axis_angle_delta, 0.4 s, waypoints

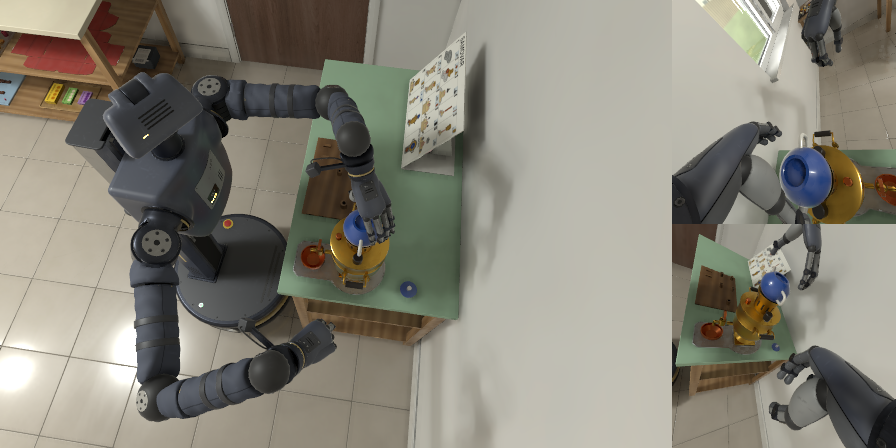R 476 -355 332, 0 0 -100, 60 80 0, 34, tips 15 22 125, 23 71 125, 7 71 126, -10 40 66, -21 39 59. L 538 -54 387, 1 6 -100, -58 82 4, 96, tips 15 18 119, 21 -111 120, 4 -113 122, -13 -113 118, -28 -111 98. Base. Camera 542 -484 1313, -7 40 -92, 98 19 1

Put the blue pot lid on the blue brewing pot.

right position: 0.0 0.0 0.0; gripper: 3.3; thumb: 0.0 0.0 0.0; index: 0.0 0.0 0.0; middle: 0.0 0.0 0.0; ring: 0.0 0.0 0.0; little: 0.1 0.0 -0.1
left position: 0.0 0.1 0.1; rotation: 0.30 0.94 0.19 0.1; gripper: 9.6; thumb: 0.0 0.0 0.0; index: 0.0 -0.1 0.0; middle: 0.0 0.0 0.0; ring: 0.0 0.0 0.1; little: 0.0 0.1 0.1
base: 0.0 0.0 0.0
